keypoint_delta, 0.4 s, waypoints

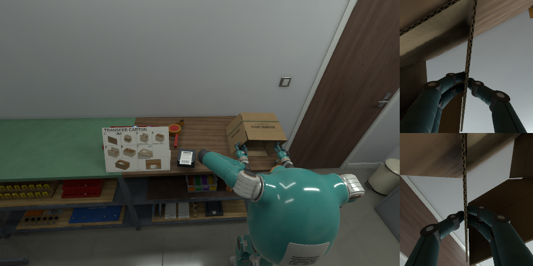R 611 1036 1082, -2 1 100, -87 -49 -1, 0, tips 0 -9 145, 12 8 146, -12 7 147. L 327 1035 1080, -2 1 100, -88 -48 -1, 0, tips 0 7 145, 12 -8 146, -12 -9 147. Base. Camera 1135, 3 66 75, 100 -4 0

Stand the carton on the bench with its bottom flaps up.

R499486500500498501499501501t500521489i500484493m500486492 L499486499500501501501498501t500480489i500515492m500517492 B500500500
